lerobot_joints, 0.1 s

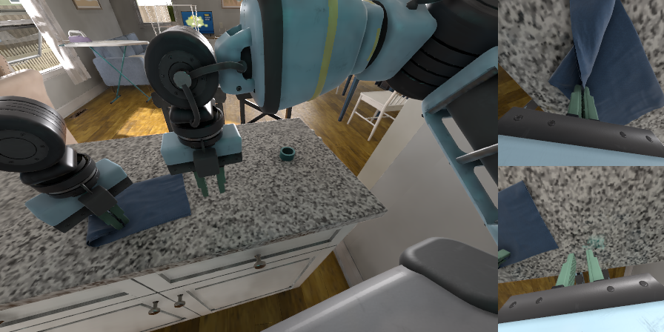R joints 148 18 -98 104 -65 84 -95, 432 -26 997, 0 1 -100, -4 -100 -1, 21. L joints 139 42 -99 115 103 -87 114, 458 171 938, 0 -1 -100, 68 -74 1, 2. Torso joints 348. Camera 212 -26 1253, 69 -23 -69, -32 -95 0
{"right_j1.pos": 148.1, "right_j2.pos": 18.3, "right_j3.pos": -98.4, "right_j4.pos": 104.2, "right_j5.pos": -65.1, "right_j6.pos": 84.3, "right_j7.pos": -95.0, "right_grip.pos": 19, "left_j1.pos": 138.7, "left_j2.pos": 42.2, "left_j3.pos": -99.2, "left_j4.pos": 114.6, "left_j5.pos": 102.8, "left_j6.pos": -86.8, "left_j7.pos": 113.7, "left_grip.pos": 2, "t1.pos": 347.8}

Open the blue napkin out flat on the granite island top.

{"right_j1.pos": 148.1, "right_j2.pos": 18.3, "right_j3.pos": -98.4, "right_j4.pos": 104.2, "right_j5.pos": -65.1, "right_j6.pos": 84.3, "right_j7.pos": -95.0, "right_grip.pos": 19, "left_j1.pos": 138.7, "left_j2.pos": 42.1, "left_j3.pos": -99.2, "left_j4.pos": 114.6, "left_j5.pos": 102.8, "left_j6.pos": -86.8, "left_j7.pos": 113.6, "left_grip.pos": 5, "t1.pos": 347.8}
